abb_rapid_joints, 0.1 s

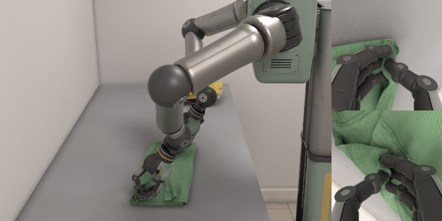R joints 70 38 -122 124 -43 -69 3, 399 -152 43, 53 0 -85, -76 44 -48, 0, tips 0 -6 143, 23 2 144, 0 11 147, -23 3 144. L joints 74 43 -126 116 -25 -58 -43, 467 186 32, 54 -1 -84, 84 -2 54, 0, tips 0 5 143, 23 -2 144, 0 -12 147, -23 -5 145. Torso joints 837. Base. Camera 196 1463 763, 13 -93 -33, -99 -13 -3
T_ROB_R: MoveAbsJ [69.5,37.9,-122.5,124.2,-43.2,-69.1,3.4], vmax, fine, tool0;
T_ROB_R: g_MoveTo 0.0;
T_ROB_R: Set_thumb [0.0,-5.9,142.6];
T_ROB_R: Set_index [23.0,1.8,144.2];
T_ROB_R: Set_middle [0.0,11.4,147.3];
T_ROB_R: Set_ring [-23.0,3.0,143.9];
T_ROB_L: MoveAbsJ [74.4,43.0,-126.3,116.5,-25.1,-58.0,-43.0], vmax, fine, tool0;
T_ROB_L: g_MoveTo 0.0;
T_ROB_L: Set_thumb [0.0,5.1,143.0];
T_ROB_L: Set_index [23.0,-2.4,144.0];
T_ROB_L: Set_middle [0.0,-12.4,147.3];
T_ROB_L: Set_ring [-23.0,-4.8,144.8];
Set_torso [836.7];
Set_base [0.0,0.0,0.0];

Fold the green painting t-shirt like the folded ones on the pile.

T_ROB_R: MoveAbsJ [70.0,37.6,-123.5,123.9,-41.6,-69.2,2.7], vmax, fine, tool0;
T_ROB_R: Set_thumb [0.0,1.2,139.1];
T_ROB_R: Set_index [23.0,1.6,143.4];
T_ROB_R: Set_middle [0.0,1.4,143.3];
T_ROB_R: Set_ring [-23.0,3.0,144.5];
T_ROB_L: MoveAbsJ [74.5,42.9,-127.0,116.5,-23.8,-58.2,-43.9], vmax, fine, tool0;
T_ROB_L: Set_thumb [0.0,-2.5,139.6];
T_ROB_L: Set_index [23.0,-1.8,143.5];
T_ROB_L: Set_middle [0.0,-2.4,143.4];
T_ROB_L: Set_ring [-23.0,-2.6,144.0];
Set_base [-0.2,0.0,0.0];
